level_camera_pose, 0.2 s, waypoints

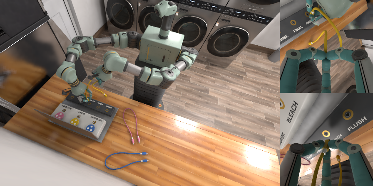R -301 778 418, 24 96 -14, 16 11 98, 9, tips 0 -13 146, 11 7 146, -10 6 146. L -204 640 481, -46 87 16, -83 -49 28, 3, tips 0 9 133, 9 -5 133, -8 -5 133. Base. Camera 866, 7 85 53, 100 -8 0
R425695355524596486516511598009t500500500i500500500m500500500 L449660370454587516417451528003t500500500i500500500m500500500 B500500500

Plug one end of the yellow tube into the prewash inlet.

R425696352521597485517511598008t500519489i476486483m524486482 L448660369454587520421450535000t500490493i487507490m511507491 B500499500
